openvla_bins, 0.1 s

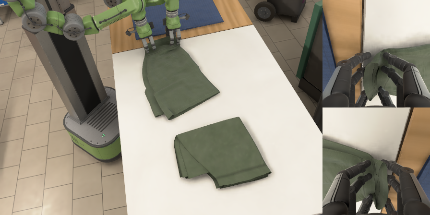R -60 -313 1662, 24 66 71, -26 -66 70, 20, tips 18 -19 146, 18 17 147, -18 19 146, -18 -19 146. L 63 -349 1672, 6 72 69, 26 66 -70, 26, tips 18 23 147, 18 -20 146, -18 -20 147, -18 19 146. Base. Camera 1064, -13 -65 -75

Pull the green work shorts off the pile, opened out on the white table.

127 127 129 129 128 128 61 128 128 128 128 129 128 128 129 128 128 128 128 128 128 129 129 128 128 75 128 130 128 128 127 128 128 127 128 128 128 128 128 128 128
